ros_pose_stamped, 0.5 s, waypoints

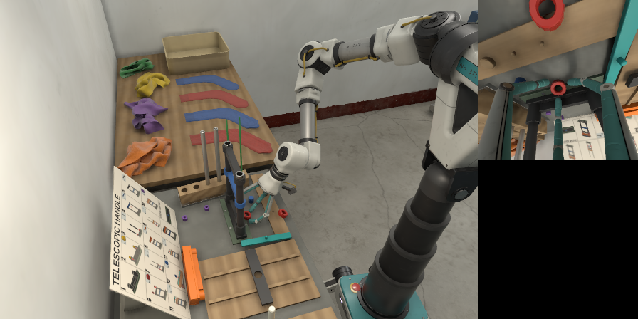R 520 -185 22, 48 1 -88, 55 78 31, 45, tips 0 -29 199, 25 15 199, -25 15 199. Base. Camera 610 594 951, -6 -76 -65, -100 10 -2
pose: {position: {x: 0.5199, y: -0.1854, z: 0.0217}, orientation: {x: 0.323, y: 0.913, z: 0.089, w: 0.232}}
gripper: {position: 0.0449}
thumb: {thumb_x: 0.0000, thumb_y: -0.0285, thumb_z: 0.1994}
index: {index_x: 0.0249, index_y: 0.0146, index_z: 0.1992}
middle: {middle_x: -0.0253, middle_y: 0.0147, middle_z: 0.1993}
base: {forward: 0.0000, left: 0.0000, turn_left: 0.000}

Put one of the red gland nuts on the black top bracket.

gripper: {position: 0.0289}
thumb: {thumb_x: 0.0000, thumb_y: -0.0213, thumb_z: 0.1994}
index: {index_x: 0.0189, index_y: 0.0111, index_z: 0.1991}
middle: {middle_x: -0.0172, middle_y: 0.0106, middle_z: 0.1993}
base: {forward: -0.0001, left: 0.0001, turn_left: 0.000}
